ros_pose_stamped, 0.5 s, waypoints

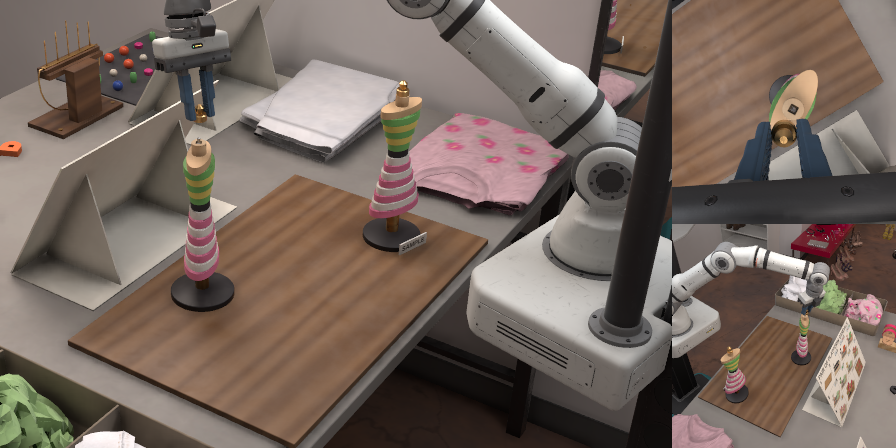R 604 350 353, -25 7 -97, 26 96 0, 22. Camera -638 1394 1144, 57 -63 -52, -73 -69 4
pose: {position: {x: 0.6044, y: 0.3500, z: 0.3531}, orientation: {x: -0.131, y: -0.983, z: -0.019, w: 0.127}}
gripper: {position: 0.0218}

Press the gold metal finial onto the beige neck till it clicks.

pose: {position: {x: 0.5930, y: 0.3620, z: 0.3445}, orientation: {x: -0.131, y: -0.983, z: -0.019, w: 0.127}}
gripper: {position: 0.0014}
